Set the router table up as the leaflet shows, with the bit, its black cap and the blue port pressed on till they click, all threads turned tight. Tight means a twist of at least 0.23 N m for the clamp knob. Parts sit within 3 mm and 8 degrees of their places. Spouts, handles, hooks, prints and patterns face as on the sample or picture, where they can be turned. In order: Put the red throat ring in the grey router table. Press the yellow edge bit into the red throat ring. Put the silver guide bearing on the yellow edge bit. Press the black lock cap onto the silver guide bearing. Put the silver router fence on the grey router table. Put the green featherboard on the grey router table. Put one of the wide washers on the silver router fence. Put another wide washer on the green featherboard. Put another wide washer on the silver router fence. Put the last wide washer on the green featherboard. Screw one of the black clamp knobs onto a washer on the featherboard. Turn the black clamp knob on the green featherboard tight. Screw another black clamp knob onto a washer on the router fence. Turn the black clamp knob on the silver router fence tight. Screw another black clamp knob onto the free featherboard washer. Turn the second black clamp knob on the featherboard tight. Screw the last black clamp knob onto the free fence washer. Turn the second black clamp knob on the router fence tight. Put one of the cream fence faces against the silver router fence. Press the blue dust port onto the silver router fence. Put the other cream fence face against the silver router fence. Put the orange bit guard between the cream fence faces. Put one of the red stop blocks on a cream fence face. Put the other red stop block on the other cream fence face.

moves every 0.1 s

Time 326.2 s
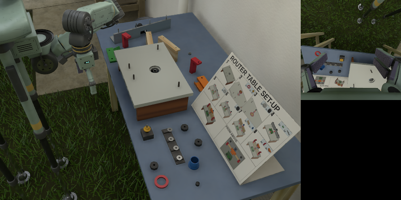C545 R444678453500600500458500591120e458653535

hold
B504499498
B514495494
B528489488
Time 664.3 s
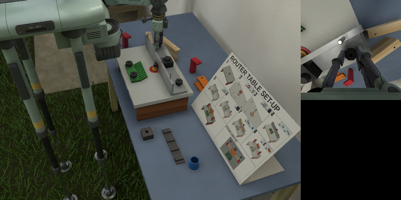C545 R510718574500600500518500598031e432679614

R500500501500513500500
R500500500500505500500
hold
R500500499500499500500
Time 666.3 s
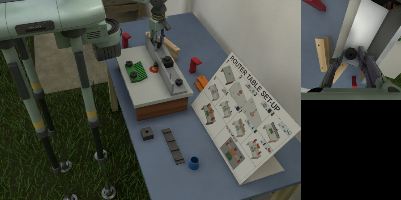C545 R510718574500600500429500430041e425659607

R500500500500460500500e501505502
R500500500500474500500
R500500500500487500500
hold
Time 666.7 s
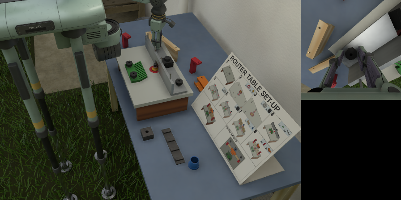C545 R510718574500600500464500407041e425659607

hold
R500500500500500500481
hold
hold
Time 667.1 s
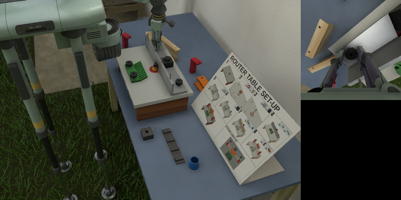C545 R510718574500600500465500406033e425659607

hold
hold
hold
R500500500501501500500
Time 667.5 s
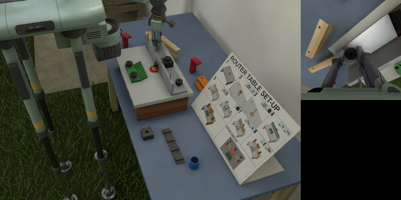C545 R510718574500600500465500407031e425659607

R500500500500516500500
R500500500500537500500
R500500500500550499500
R500500500500553499500
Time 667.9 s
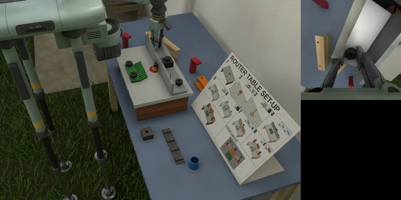C545 R510718574500600500428500431031e427666610

R500500500500554500500e507523508
R500500500500552500500e502508503
R500500500500548500500
R500500500500541500500e498498500
